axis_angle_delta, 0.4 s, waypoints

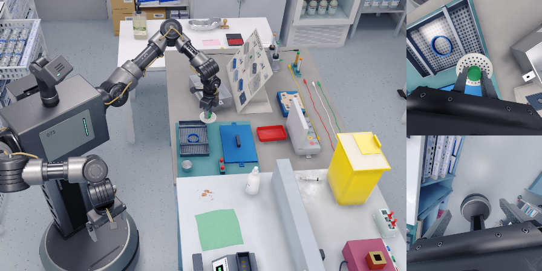R 555 -100 253, 0 0 -100, 0 -100 0, 110. L 250 665 108, 0 -1 -100, -31 95 -1, 28. Base. Camera 1319 -423 1532, -49 49 -72, 68 74 4

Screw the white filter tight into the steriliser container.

right position: 0.0 0.0 0.0
left position: -10.6 11.0 1.9; rotation: 0.01 0.02 1.00 20.6; gripper: 0.0
base: 0.0 0.0 0.0
